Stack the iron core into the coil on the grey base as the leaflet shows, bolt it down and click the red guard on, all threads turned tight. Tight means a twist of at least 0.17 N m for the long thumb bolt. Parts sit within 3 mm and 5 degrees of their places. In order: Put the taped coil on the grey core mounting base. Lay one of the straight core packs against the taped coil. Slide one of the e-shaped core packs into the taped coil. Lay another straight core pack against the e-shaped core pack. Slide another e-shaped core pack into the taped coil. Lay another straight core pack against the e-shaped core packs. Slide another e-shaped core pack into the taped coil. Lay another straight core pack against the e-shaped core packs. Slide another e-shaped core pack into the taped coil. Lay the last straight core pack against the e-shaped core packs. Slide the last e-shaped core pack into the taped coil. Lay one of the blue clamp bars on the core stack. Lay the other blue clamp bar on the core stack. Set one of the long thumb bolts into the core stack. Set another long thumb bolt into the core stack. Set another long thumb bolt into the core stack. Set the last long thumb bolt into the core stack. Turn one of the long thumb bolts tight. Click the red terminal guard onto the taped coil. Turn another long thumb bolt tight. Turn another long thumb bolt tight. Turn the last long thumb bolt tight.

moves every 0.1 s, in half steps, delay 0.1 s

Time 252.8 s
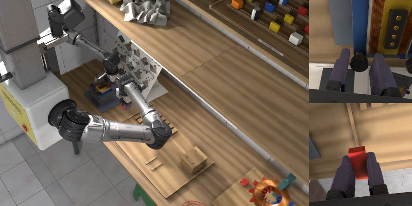C548 R473851556500600500564500423020e513815485 L452862603500600500450500587032e381793636

L500500500500494500500
L500500500500456500500
L500496500500420500500e498506499
L500482500500430500500
L498466506500460500500
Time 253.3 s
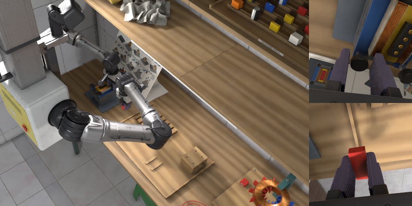C548 R473851556500600500564500423020e513815485 L452861603500600500422500562032e380794636

L483472521500470500500
L470486537500466500500
L462496547500464500500
L459498548500464500500
L463498543500464500500
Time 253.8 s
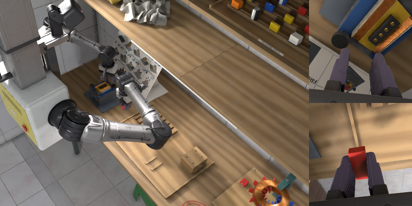C548 R473851556500600500564500423020e513815485 L445856611500600500406501534032e372792639

L470498537501466503500
L483500521501474503500
L495500507500482500500e495494502
hold
hold
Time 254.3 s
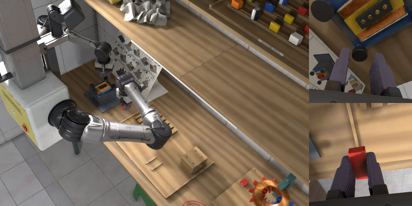C548 R473851556500600500564500423020e513815485 L440856617500600500400500509032e364791640

hold
L500514500
L501526498
L501530498
L500524500
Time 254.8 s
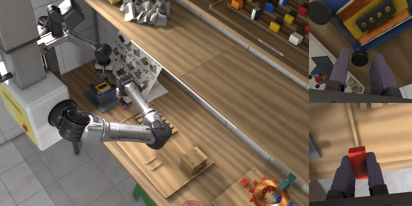C548 R473851556500600500564500423020e513815485 L440859617500600500400500510032e364792640

L500514500
L500506500
hold
hold
L499498519
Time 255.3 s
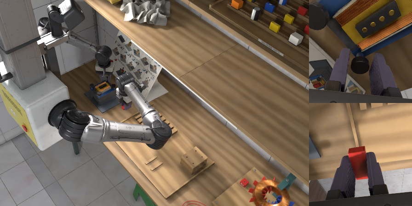C548 R473851556500600500564500423020e513815485 L440862617500600500400500510032e365794640

L497498535
L491500529
L486500503
L484502465
L485502436
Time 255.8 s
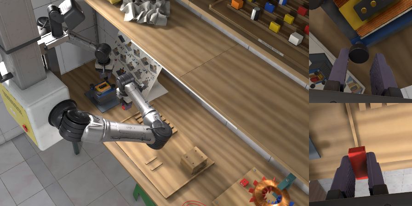C548 R474851556500600500564500423020e513815485 L439862621501600500400501509034e362794640

L503502445
L524502477
L529500529
L518498563
L494496553
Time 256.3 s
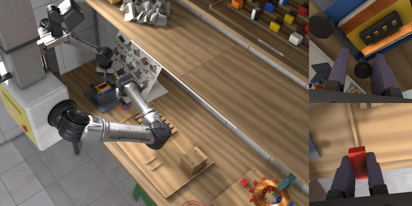C548 R472851556500600500564500423020e512815485 L441862617499600500400499509033e367795639

L473496519e467486508
L471500469
L484502438
L505502444
L526502478
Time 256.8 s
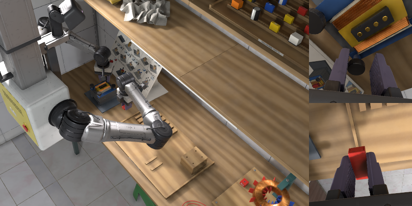C548 R473851556500600500564500423020e513815485 L439862614500600500400500510032e363794640

L529500531
L515498564
L494498553
L473498519
L470500468
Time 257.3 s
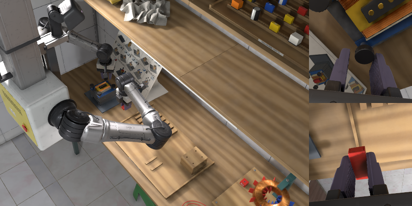C548 R473851556500600501564500423020e512815485 L440862622500600500400500510032e365794640

L483502435
L504502446
L525502482
L530500532
L518498563
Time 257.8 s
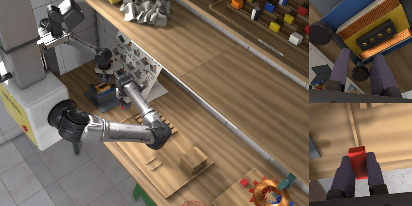C548 R473851556500600500564500423020e513815485 L441862613499600500400499510034e366795639

L494498553e478488506
L473496519
L470500468
L483502435
L505502444
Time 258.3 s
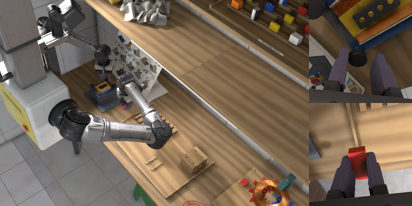C548 R474851556500600501564500423020e513815485 L439861617501600500400501509033e362794640

L525502480
L530500533
L517498565
L494498553
L473498519
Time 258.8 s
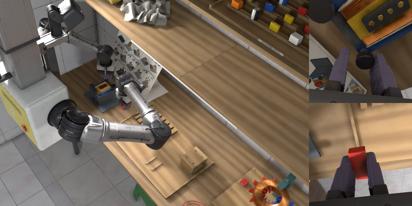C548 R473851556500600500564500423020e512815485 L442862621499600500400499509032e366795639

L470500468
L483502435e504500500
L504502446
L525502482
L530500532
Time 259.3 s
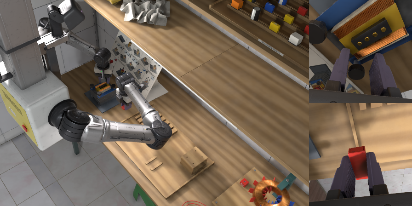C548 R473851556500600500564500423020e513815485 L440862613500600500400500510032e365795640

L518498563
L494496553
L473496519
L470500468
L483504435
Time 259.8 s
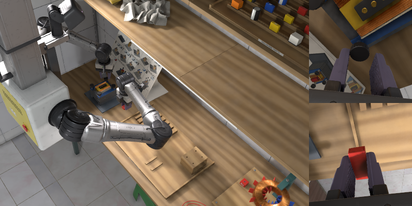C548 R473851556500600501564500423020e513815485 L439861621501600500400501509034e363794640

L505504444
L524504477
L529500529
L517498565
L495496561
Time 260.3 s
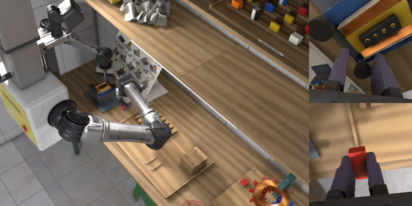C548 R472851555500600500564500423020e512815485 L441862616499600499400499509033e367795639

L475494524e467488508
L471498469e479494504
L483502435e503504499
L503506439e526510493
L524506473e535506493
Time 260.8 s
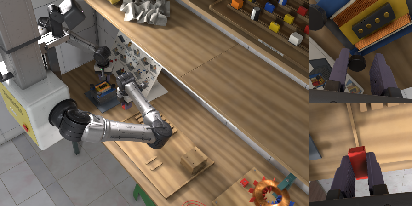C548 R474851556500600501564500423020e513815485 L439861615501600501400501509032e363794640

L530500527e520496497
L517496565
L494494562
L475496529
L471502471
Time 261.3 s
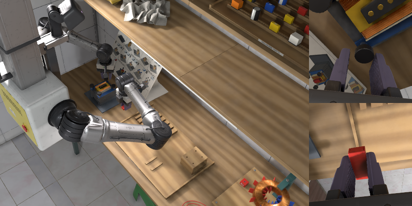C548 R473851556500600501564500423020e512815485 L440861622500600500400500509032e365794640

L482504432
L504504437
L524504473
L529500529
L520498564
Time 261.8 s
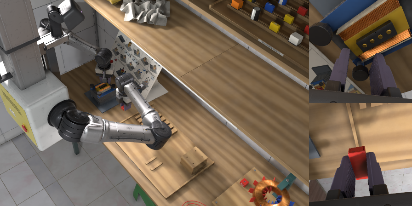C548 R473851555500600500564500423020e513815485 L441862613499600500400499510034e366795639

L504496555
L494494521
L490498487
L490502472
L495502481
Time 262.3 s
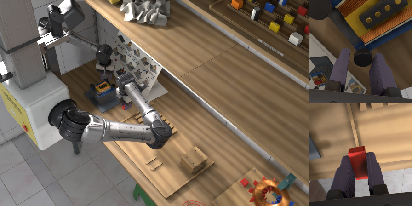C548 R473851556500600500564500423020e513815485 L440862619500600500400500510032e364795640

hold
hold
hold
L499500497500500500468
hold
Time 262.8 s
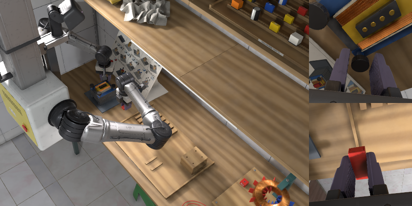C548 R473851556500600500564500423020e513815485 L440862617500600500400500510032e364795640

hold
hold
hold
hold
L499500502500506500500
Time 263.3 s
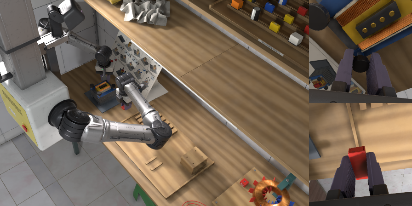C548 R473851556500600500564500423020e513815485 L440862617500600500400500510022e364795640

L499500502500534500500e504490501
L499500502500564500500
L500500500500578500500
L499500497500582500500
L498500499500582500500
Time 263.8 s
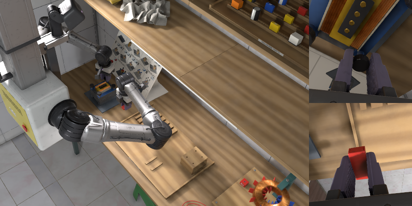C548 R473851556500600500564500423020e513815485 L440862617500600500415500553023e365793640

L498500499500584500500
L500500500500584500500e506484502
L500500500500578500510
L500500500500550500509
hold
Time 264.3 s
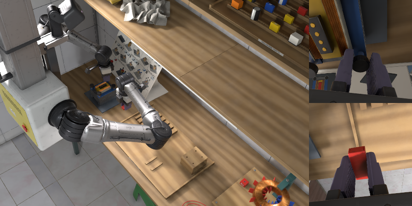C548 R473851556500600500564500423020e513815485 L440862617500600500471500596023e366790640

hold
hold
hold
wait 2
R486500518498500499500 L500476500
R471500540496500499500 L495454502500498500500
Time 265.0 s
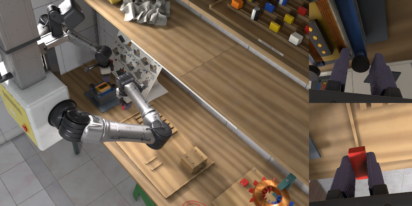C548 R473851556500600500564500423020e513815485 L440862617500600500475500597032e366790640

R456500562494500498500e479486580 L477446514500490500500
R447500573494500498500e475470595 L454452523500480500500
R443500578494500498500 L432458529500470500500
R442500580494500498500 L415462535499466502500
R439502581494500498500 L407466538499466502500
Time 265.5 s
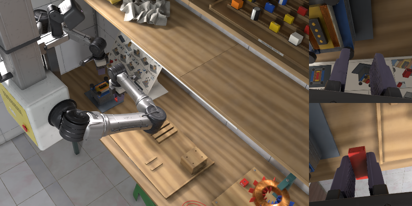C548 R461851572502600495564495423020e505812506 L431849621500600500461500592032e354784642

R439502581494500498500 L409468539500466500500
R441504582494500498500 L414472537500468500500
R442506580496500499500 L420476533500472500500
R448510572496500499500 L438482527500478500500
R456514560496500499500 L458488520499484502500
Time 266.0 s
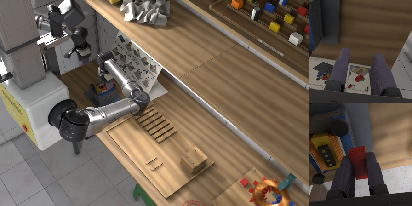C548 R445852594504599489564489424020e486811530 L407841631500600500435500576032e327779640

R474520539496500499500e454492535 L479494509499492502500
R487524521
R497518507
hold
hold
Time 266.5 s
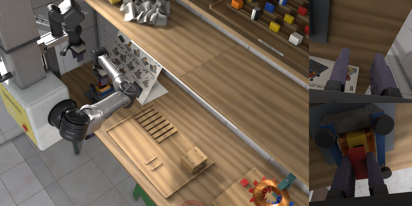C548 R438857604504599486563487424020e475810538 L401839633500600500430500571032e321779638

hold
R499508497499502502500
R495514496497502503500
R495514496
R497508497
R499504493
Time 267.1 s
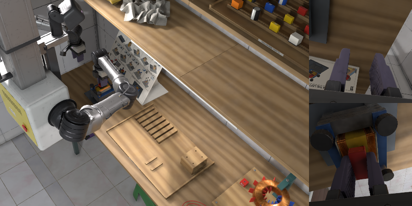C548 R437859603503599485563487423020e474811538 L401839633500600500430500571032e321779638

R499502491
R499502493504500501500 L500500500
R499504493506500500500
R500504494512500503500
R500506494516500504500
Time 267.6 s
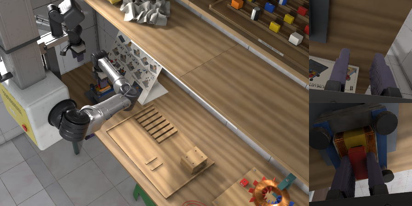C548 R437860602503599489563490423020e476813536 L401839634500600500430500571032e321779638

R500506496514500503500
R501508498508500501500
R501508498504500501500
R500508500
R500510500
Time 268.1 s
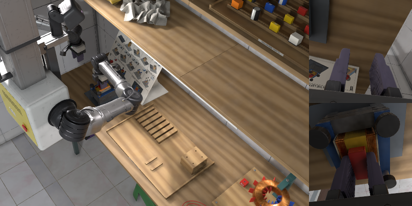C548 R437861602500600500563499423020e480815532 L401839633500600500430500571032e321779638

R500514500
R500518500
R500522500
hold
hold
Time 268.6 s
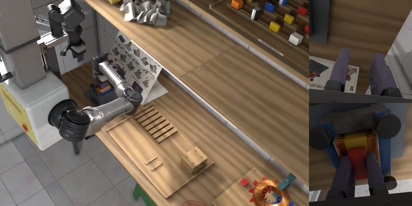C548 R437861602500600500563500423020e479815532 L401839633500600500430500571032e321778638

R500516500
R500508500
R500502500
R502496501
hold
hold
R500496500500500500500
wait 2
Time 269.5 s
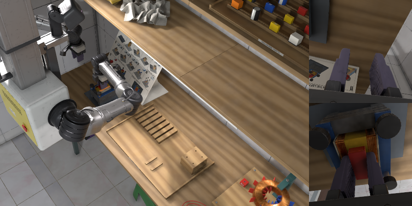C548 R437861602500600500563500423020e480816532 L401839633500600500430500571032e321779638

R502498501
R502500501500500500514
hold
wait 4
R498498499
R500478500
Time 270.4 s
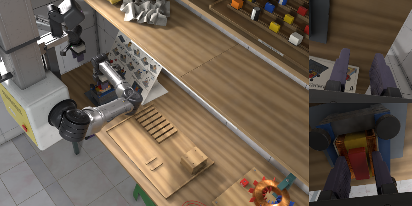C548 R437861602500600500563500423034e480816532 L401839633500600500430500571032e321779638

R501458498
R508448490e521472502
R517450479498500499540
R534458458498500499540
R547466437500500500540
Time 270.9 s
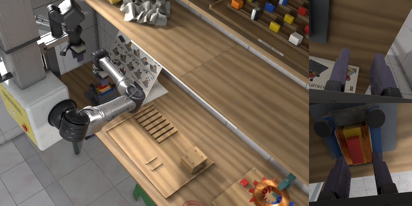C548 R439851600501600500563500423034e484811532 L401839633500600500430500571032e321779638

R557472424500500500540
R560476421500500500540
R559480422499500502537e568480428
R557482422e568462428
R556482425e559468429
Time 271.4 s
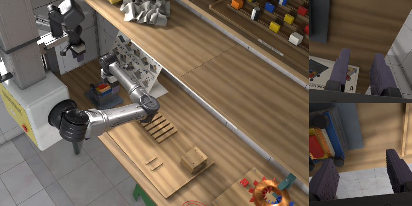C548 R453843581500600501563500423075e501808515 L401839633500600500430500571032e321779638

R551486432 Le502496501
R539490447
R527494466
R513498484
R504498495
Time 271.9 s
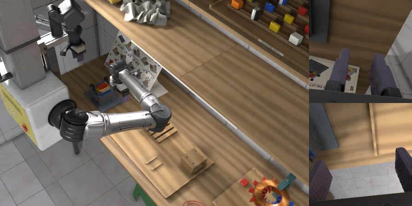C548 R465840565500600500563500423094e513803499 L401839633500600500430500571032e321778638

hold
hold
hold
hold
hold
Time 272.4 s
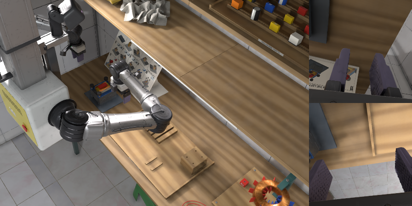C548 R466839564500600500563500423094e513803498 L401839633500600500430500571032e321778638

hold
hold
hold
hold
hold
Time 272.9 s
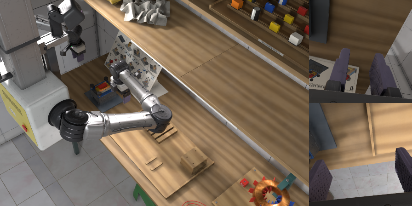C548 R466839564500600500563500423094e513803498 L401839633500600500430500571032e321778638

done
